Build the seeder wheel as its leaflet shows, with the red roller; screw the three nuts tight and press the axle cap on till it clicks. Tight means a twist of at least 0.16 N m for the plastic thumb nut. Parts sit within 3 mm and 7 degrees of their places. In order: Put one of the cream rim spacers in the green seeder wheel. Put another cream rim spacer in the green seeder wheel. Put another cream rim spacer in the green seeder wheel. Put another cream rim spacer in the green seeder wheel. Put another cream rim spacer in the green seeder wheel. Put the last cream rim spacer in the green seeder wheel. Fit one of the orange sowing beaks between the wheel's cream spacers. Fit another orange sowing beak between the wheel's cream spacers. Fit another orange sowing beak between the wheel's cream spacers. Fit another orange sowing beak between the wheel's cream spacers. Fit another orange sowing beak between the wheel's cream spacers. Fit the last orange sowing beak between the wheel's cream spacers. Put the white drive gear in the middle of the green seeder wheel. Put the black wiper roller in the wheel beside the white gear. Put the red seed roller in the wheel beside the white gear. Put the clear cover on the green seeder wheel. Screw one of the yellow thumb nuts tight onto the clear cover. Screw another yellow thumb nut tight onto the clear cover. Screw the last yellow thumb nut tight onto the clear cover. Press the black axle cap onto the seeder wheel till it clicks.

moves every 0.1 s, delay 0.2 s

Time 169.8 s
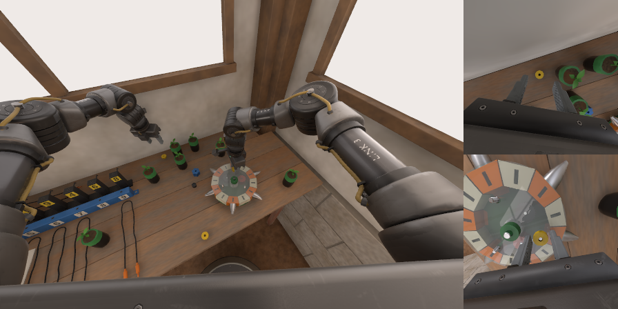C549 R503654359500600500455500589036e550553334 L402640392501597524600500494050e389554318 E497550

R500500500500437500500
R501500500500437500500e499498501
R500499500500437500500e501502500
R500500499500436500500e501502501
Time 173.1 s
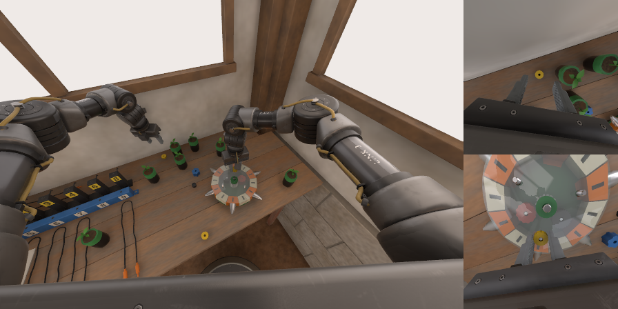C549 R503654358500600500402500479028e553560334 L402640392501597525600500494050e388554319 E497550

R501500500500563500500e500501500
R501500500500562500500e500501500
R501500500500563500500e500499500
R501500500500563500500e500499500
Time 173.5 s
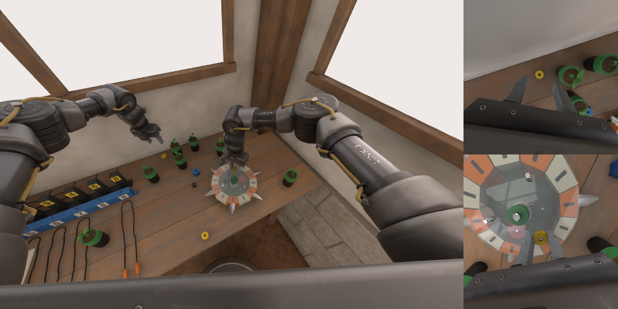C549 R503654358500600500421500561028e553560334 L402640392501597525600500494050e389554318 E497550

R501500500500563500500e500500500
R501500500500563500500e501500500
R501500500500564500500e501501500
R501500500500563500500e501500500
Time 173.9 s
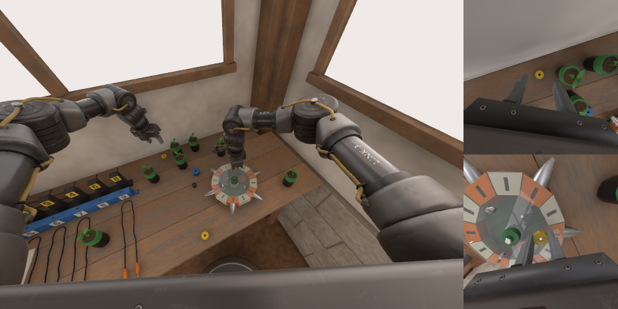C549 R503654359500600500493500600028e553560334 L402640392501597524600500494050e389554318 E497550

R501500500500563500500e501500500
R501500500500562500500e501501500
R501500500500559500500
R501500499500539500500
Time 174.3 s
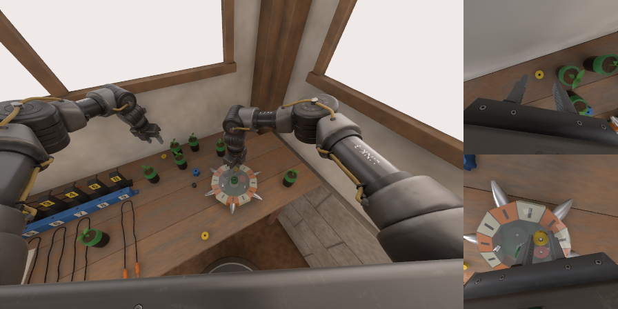C549 R503654359500600500571500570028e553560334 L402640392501597525600500494050e389554318 E497550

R501500499500517500500
hold
hold
R500500499500490500510
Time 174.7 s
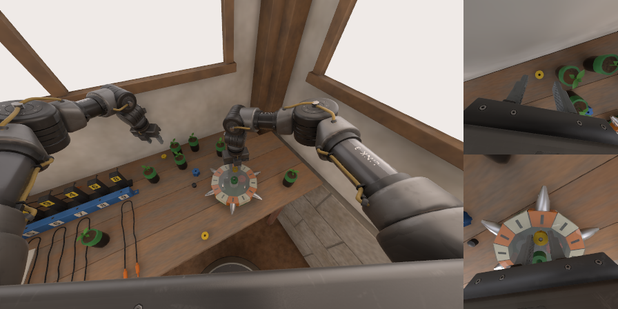C549 R503654358500600500598500521028e553562334 L402640392501597524600500494050e389554318 E497550

R500500499500478500508
R500500499501460500500e496488502
R500500500501446500500
R500499500500437500500
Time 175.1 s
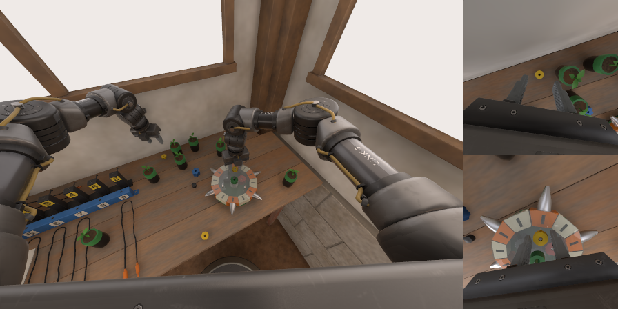C549 R503654358500600500594500533038e553562334 L402640392501597524600500494050e389554318 E497550

R499499500500436500500
R500499500500436500500e492483501
R500500500500436500500
R500500499500436500500
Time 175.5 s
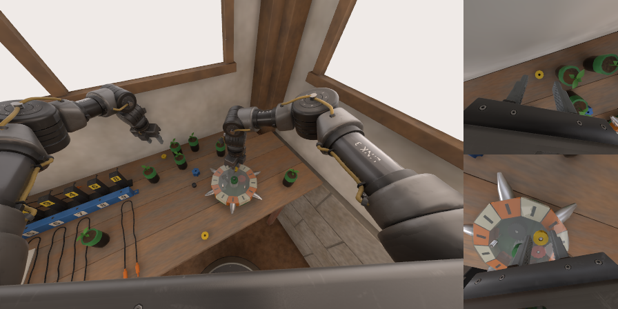C549 R503654358500600500542500591036e551556334 L402640392501597525600500494050e389554319 E497550

R500500499500435500500
R501499500500436500500e495490499
R501499500500435500500e498495500
R500500500500436500500e500500501
